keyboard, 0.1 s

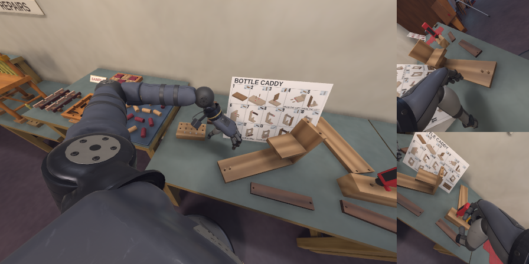R 546 253 12, 0 100 0, 20 0 98, 7, tips 17 31 106, 18 63 108, 7 44 74, -10 40 66, -21 39 59. L 107 476 330, 0 100 2, -90 -1 43, 96, tips 15 18 120, 21 -97 125, 4 -101 125, -13 -102 121, -28 -99 105. Base. Head 40 51. Camera 568, 0 77 63, 100 0 0

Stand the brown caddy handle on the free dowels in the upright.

L> a12 r1 w19 q1 x12 thumb 0 -3 1 index 0 7 0 middle 0 2 0 ring 0 3 0 little 1 4 1
